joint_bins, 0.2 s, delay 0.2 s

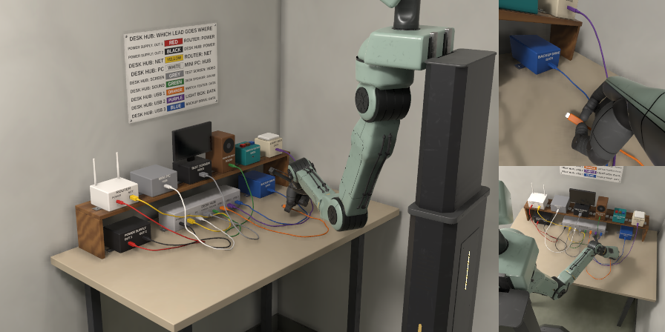R joints 34 17 83 -19 -62 55, 607 -390 799, 31 2 -95, 18 -98 4, 0, tips 22 43 129, 25 66 130, 8 53 75, -14 51 67. Torso joints 645. Base. Camera -680 1600 1760, 56 -76 -32, -80 -59 0

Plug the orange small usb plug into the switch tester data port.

128 128 128 128 128 128 0 128 128 128 128 128 128 128 128 128 128 128 128 128 128 128 128
